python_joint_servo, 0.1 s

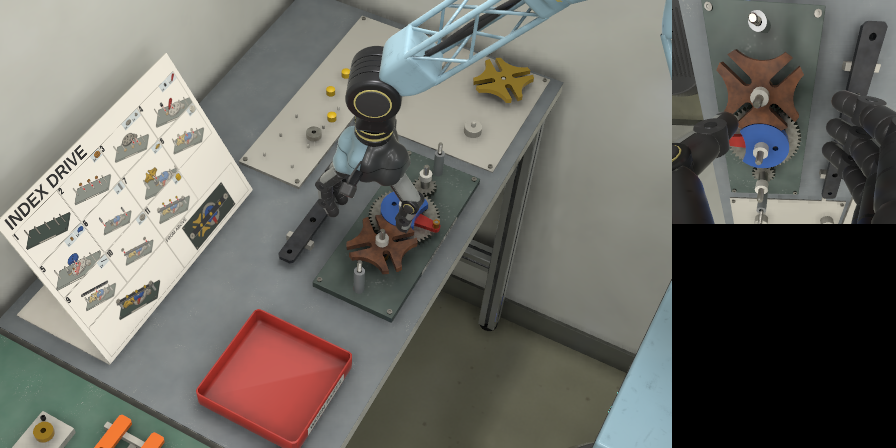R joints 32 31 38 113 -28 45 22, 650 -15 96, 0 -1 -100, 100 2 0, 91, tips 0 -60 176, 30 55 178, 0 55 178, -30 55 178. Torso joints 496. Base. Camera 154 940 1371, 32 -54 -78, -86 -51 0
arm.servo_j([0.553, 0.541, 0.670, 1.977, -0.484, 0.786, 0.376])
arm.gripper.move(0.091)
arm.move_thumb(0.000, -0.060, 0.176)
arm.move_index(0.030, 0.055, 0.178)
arm.move_middle(0.000, 0.055, 0.178)
arm.move_ring(-0.030, 0.055, 0.178)
torso.move(0.496)
base.move(0.000, 0.000, 0.000)

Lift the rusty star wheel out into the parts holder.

arm.servo_j([0.547, 0.516, 0.672, 2.036, -0.472, 0.756, 0.394])
arm.gripper.move(0.113)
arm.move_thumb(0.000, -0.072, 0.176)
arm.move_index(0.030, 0.067, 0.178)
arm.move_middle(0.000, 0.067, 0.178)
arm.move_ring(-0.030, 0.067, 0.178)
